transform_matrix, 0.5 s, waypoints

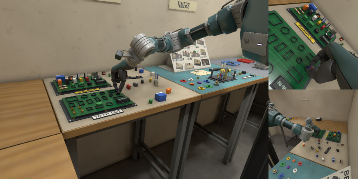R 538 -114 896, 1 1 -100, 82 -57 1, 2, tips 15 35 124, 16 59 125, 6 45 62, -10 43 56, -22 41 51. Base. Camera 398 572 1178, 9 -92 -38, -99 -12 5
matrix: 0.569 0.822 0.013 0.538 0.822 -0.569 0.007 -0.114 0.013 0.007 -1.000 0.896; gripper: 0.002; thumb: 0.015 0.035 0.124; index: 0.016 0.059 0.125; middle: 0.006 0.045 0.062; ring: -0.010 0.043 0.056; little: -0.022 0.041 0.051
base: 0.000 0.000 0.000

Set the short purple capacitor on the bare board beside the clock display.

matrix: 0.547 0.837 0.024 0.539 0.837 -0.547 0.007 -0.114 0.019 0.016 -1.000 0.885; gripper: 0.000; thumb: 0.016 0.044 0.122; index: 0.017 0.051 0.123; little: -0.021 0.041 0.051
